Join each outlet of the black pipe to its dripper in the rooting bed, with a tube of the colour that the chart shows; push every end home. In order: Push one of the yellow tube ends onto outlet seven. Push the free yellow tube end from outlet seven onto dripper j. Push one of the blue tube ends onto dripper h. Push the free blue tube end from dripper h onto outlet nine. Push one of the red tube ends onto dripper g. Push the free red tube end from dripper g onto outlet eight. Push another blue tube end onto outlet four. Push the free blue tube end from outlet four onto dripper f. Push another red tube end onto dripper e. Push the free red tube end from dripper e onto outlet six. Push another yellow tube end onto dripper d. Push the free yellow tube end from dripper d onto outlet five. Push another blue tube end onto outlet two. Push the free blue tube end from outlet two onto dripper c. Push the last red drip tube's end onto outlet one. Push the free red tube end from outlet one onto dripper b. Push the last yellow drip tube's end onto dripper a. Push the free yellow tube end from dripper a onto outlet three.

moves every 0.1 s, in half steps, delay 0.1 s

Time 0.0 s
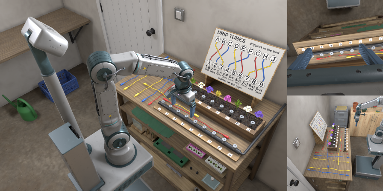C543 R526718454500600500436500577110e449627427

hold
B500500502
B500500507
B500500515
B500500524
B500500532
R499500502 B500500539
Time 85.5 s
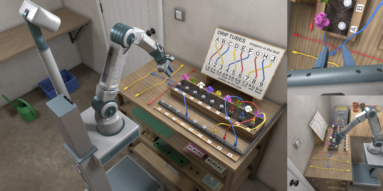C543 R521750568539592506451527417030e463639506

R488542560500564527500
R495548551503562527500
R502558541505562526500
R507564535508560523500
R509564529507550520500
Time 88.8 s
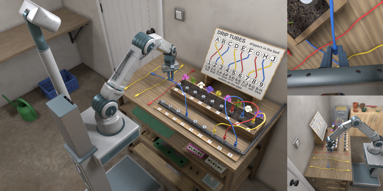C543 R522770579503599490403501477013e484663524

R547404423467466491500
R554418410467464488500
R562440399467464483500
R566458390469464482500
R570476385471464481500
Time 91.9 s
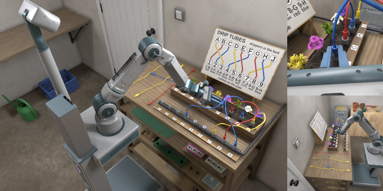C543 R590758500587543475472500404013e493659503

R500528500
R500520500
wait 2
R500508500
R500498500
R500496500
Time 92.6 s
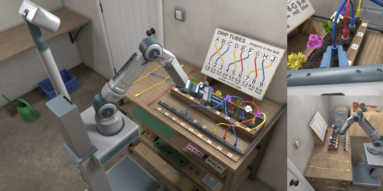C543 R590759500586544475472500404013e493659503

hold
hold
hold
R500496500500500500517
hold
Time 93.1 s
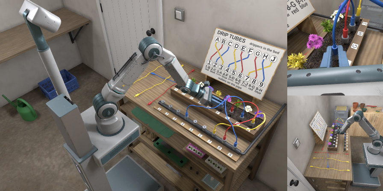C543 R590759500585546475472500404018e493658502

hold
hold
R493496502
R481488506
R455484517501496506500
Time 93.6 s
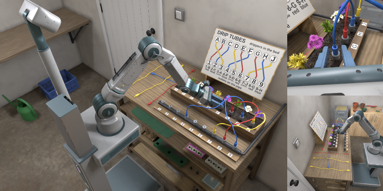C543 R589758500585546475472500404030e492658502

R425484531505488516500
R401492544507478530500
R388504551508470546500
R396512550506470549500
R416512540505474541500
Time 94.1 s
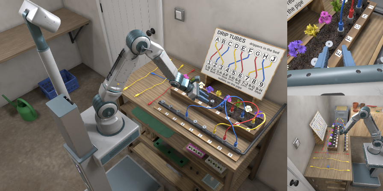C543 R567756509575566491488500401030e479646499

R435510531501480533500
R441510523500482530500
R445510527500484527500
R456512520502486521500
R470502520499488514500e446522604
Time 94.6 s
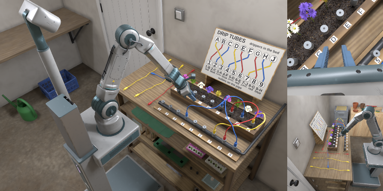C543 R550759517554584504506500400030e464641509

R473498510499492512500e451522586
R473494513497492510500e460516560
R472500507498494513500e479508529
R475502507498492513500e485506521
R473504510498492513500e485504517
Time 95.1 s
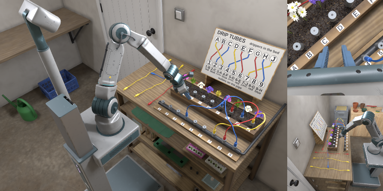C543 R544759520545589506513500401030e456644521

R472502511498492513500e487504515
R465502514498490516500e484504515
R431504526493480530500e471506523
R393506538488468546500e461508529
R375504542482464554500e461512533
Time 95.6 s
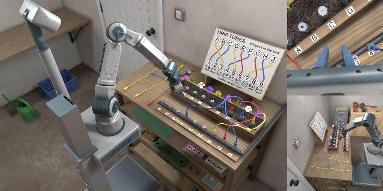C543 R532759525527596507525500403030e451645526

R373504541478464556500
R373508541475464554500
R373516541472462551500
R383530538470462547500
R401546534470466545500
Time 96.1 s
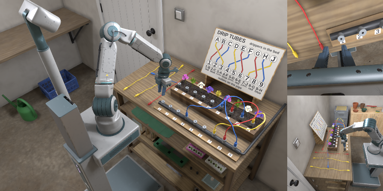C543 R500762535482598488555499417030e442649535

R425558527475474534500
R449558519483484523500
R466544512492492511500
R481528506
R490514503
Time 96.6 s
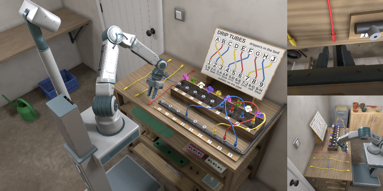C543 R484774540466588468569500427030e442662548

hold
R500500500
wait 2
R500502500
R500514497500498500500
R498528496
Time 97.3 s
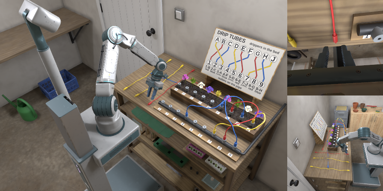C543 R484775540466588468569500427030e442663548

R498542493
R498544493500498500500
R498538496
R500528500
R500516500
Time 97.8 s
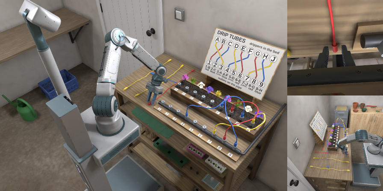C543 R483785539466588467570500428030e444668552

hold
hold
R500500500500500500470
hold
hold
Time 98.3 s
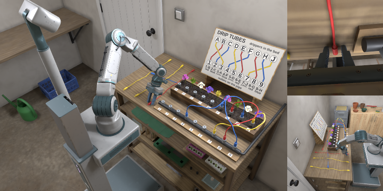C543 R483786539466588467570500428014e445669553

hold
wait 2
R501484498
R506466495501504498500
R523446482500518490500
R541436465499536482500
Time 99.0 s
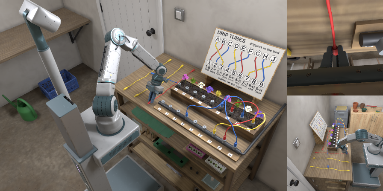C543 R484782538467589468568500427013e444667551

R558436451499550474500
R567444443497558468500e498472476
R575448439493560465500
R579448437490558463500
R586442434489554462500
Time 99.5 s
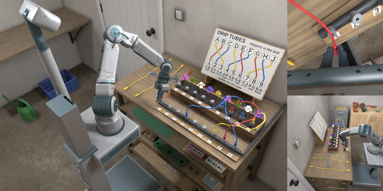C543 R502766524480596479521483404013e444658544

R591440433488550459500
R600438442488544456500
R608438455487536453500
R616444488487526450500
R618454522488516446500
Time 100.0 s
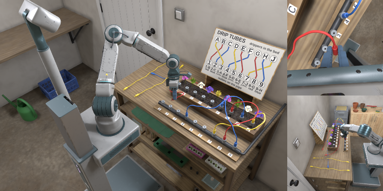C543 R525752511505596474480475405012e444659545

R615468553490506443500
R614480562494498438500
R619490541494492434500
R622496506497488433500
R611502478499486437500
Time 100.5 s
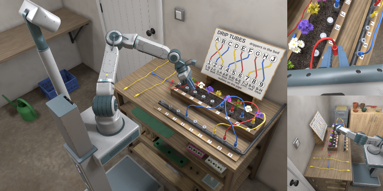C543 R555745521551579467466484407012e442673556

R595504463502486444500
R579510461501488451500
R569520464500490460500
R553524475500492470500
R529524491502494484500
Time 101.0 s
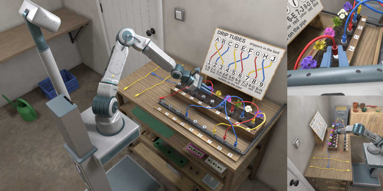C543 R578748511583549474471499404012e464662539

R508522503
hold
hold
hold
hold
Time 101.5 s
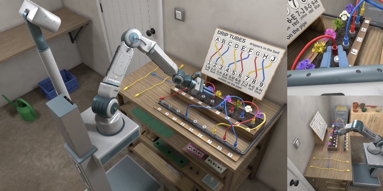C543 R579751512585547475472500404012e468662537

hold
hold
hold
hold
hold
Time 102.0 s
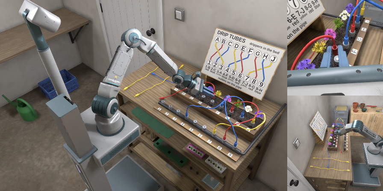C543 R579751512585547476472500404012e468662537

R497510498498500496500
R495520496498500493500
R496528495
R500528497
R500526497502500501500
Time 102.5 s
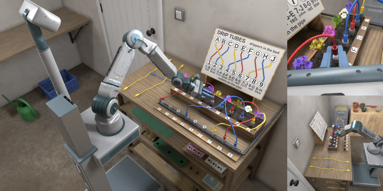C543 R579755511586544475472500404012e470664538

R500524500500500503500
R500526500
R500528500501500506500
R500526500
hold
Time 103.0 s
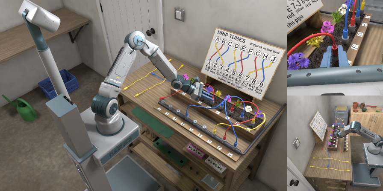C543 R579759511586544475472500404013e473667538

hold
hold
R500516500
R500506500
R500498500
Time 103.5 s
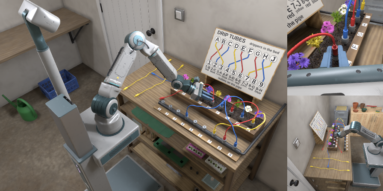C543 R579759511586544475472501404012e473667538

R500496500
hold
hold
R500496500498500499518
hold
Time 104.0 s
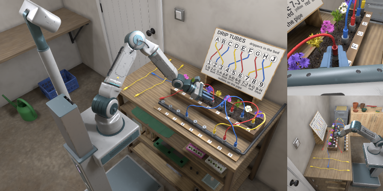C543 R579759511585547475472500404012e472666537

hold
hold
R493496502
R481488506
R467482511504500508500
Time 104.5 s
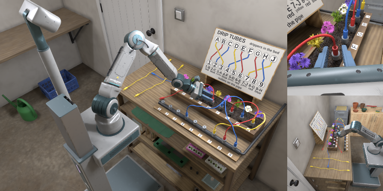C543 R578758511585546475472500404030e472665538

R456484512509500524500
R442490522514502542497
R420498538516500556500
R404502559519498561500e408520561
R398504561520500564500e433514540
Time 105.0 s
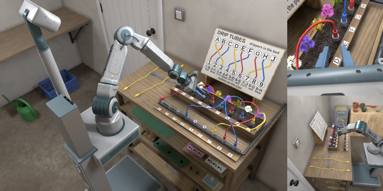C543 R563755518567572481472500404027e458659539

R398506551518502566500
R398506551519502569500
R395506554519502569496
R394504556519502569500
R397508558519500569497
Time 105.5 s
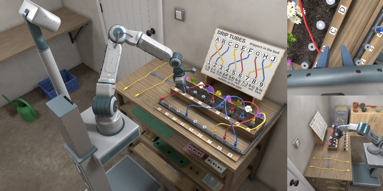C543 R537756532517598496472501404023e449658542

R405510562520500567500
R420514561516500559500
R443518557513502547500
R463520550509500532500
R481518536505500516500
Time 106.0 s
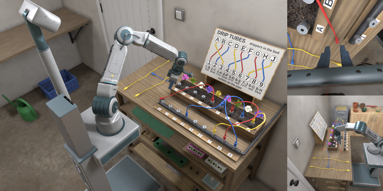C543 R517759547469595509471500404023e458660540

R489512522502500507500
hold
hold
hold
hold
hold
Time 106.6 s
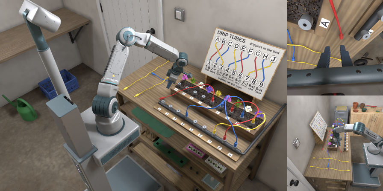C543 R515762551464593511471500404023e461662541

R493510500500500497500
R482520497497498490500
R468536496493496475500
R458548494490496463500
R450556493488496459500
R455554494488496459500
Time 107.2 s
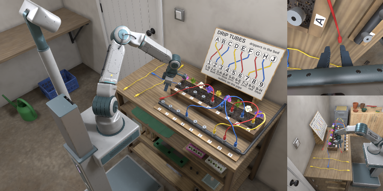C543 R509768550478597507473501404023e451660544

R468550493489496467500
R480542493492496477500
R498538493497498488500
R508536496500498493500
R511528496
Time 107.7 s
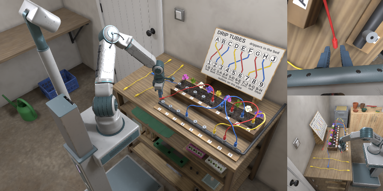C543 R502780548503600499476500403023e437661548

R507520498498500499477
R506510499
R502504501500500500500
hold
R500502500
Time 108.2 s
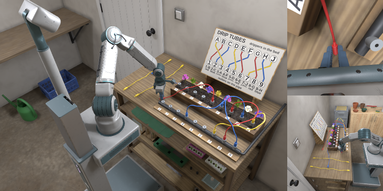C543 R504785548505600499476500403012e440664550

hold
hold
R504488495
R508468489503498500500
R515436476511488496500
R522412464522474491500e510412413
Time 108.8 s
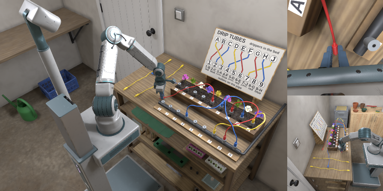C543 R505782547505600500477501403012e440662548

R529394454533462489500e526392370
R530390450542454491500e536394343
R532386447544450490500e534412339
R532388439543450492500e526438357
R530400425539454491500e525462389
